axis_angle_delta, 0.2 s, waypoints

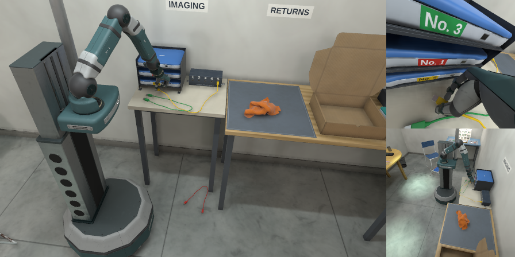R 284 491 841, -27 2 -96, 72 67 -19, 9, tips 20 15 126, 20 39 113, 6 40 64. Base. Camera 628 -952 1740, -7 77 -64, 99 11 2

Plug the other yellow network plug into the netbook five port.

position: 2.3 -0.9 0.0; rotation: 0.37 0.27 -0.89 21.7; gripper: 0.0; thumb: 0.1 1.0 -0.1; index: -0.1 -0.5 -0.3; middle: 0.0 0.1 0.0
base: 0.0 0.0 0.0
